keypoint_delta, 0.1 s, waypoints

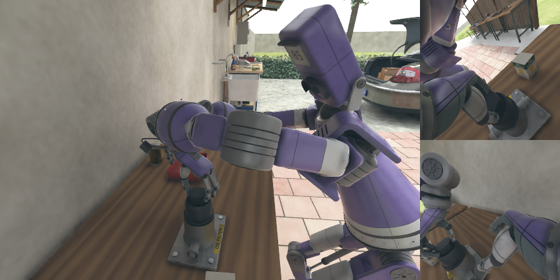R -92 372 667, 21 65 -73, -96 0 -28, 75, tips 15 2 125, 21 92 126, 4 92 125, -12 93 122. L -41 396 497, 0 100 0, -91 0 42, 42, tips 14 -19 124, 21 -75 125, 3 -77 125, -13 -70 122. Base. Camera 1428, -1 42 91, 100 1 0

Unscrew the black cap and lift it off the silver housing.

R500500500496500498504500500t500500500i500500500m500500500r500500500 L501501500513500454487499545t502487497i499510498m501506498r500500500 B500500500
